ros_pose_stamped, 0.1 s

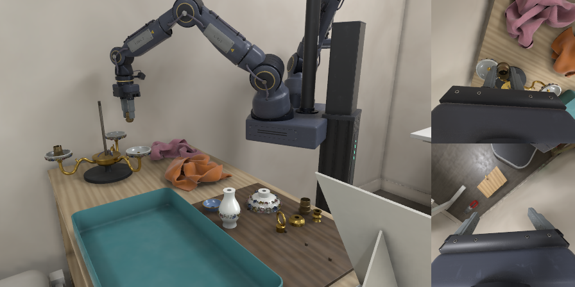R 43 -440 346, 0 0 -100, 87 50 0, 110. L 556 404 189, -1 0 -100, -99 11 1, 28. Base. Camera -373 1233 430, 51 -81 -29, -85 -53 -2
right_pose: {position: {x: 0.0434, y: -0.4400, z: 0.3456}, orientation: {x: 0.500, y: 0.866, z: 0.001, w: 0.000}}
right_gripper: {position: 0.1100}
left_pose: {position: {x: 0.5565, y: 0.4040, z: 0.1889}, orientation: {x: 0.667, y: -0.745, z: -0.003, w: 0.004}}
left_gripper: {position: 0.0279}
base: {forward: 0.0000, left: 0.0000, turn_left: 0.000}

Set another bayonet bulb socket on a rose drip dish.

right_pose: {position: {x: 0.0433, y: -0.4399, z: 0.3456}, orientation: {x: 0.500, y: 0.866, z: 0.000, w: 0.000}}
left_pose: {position: {x: 0.5959, y: 0.4274, z: 0.1837}, orientation: {x: 0.702, y: -0.712, z: 0.000, w: 0.000}}
left_gripper: {position: 0.0004}
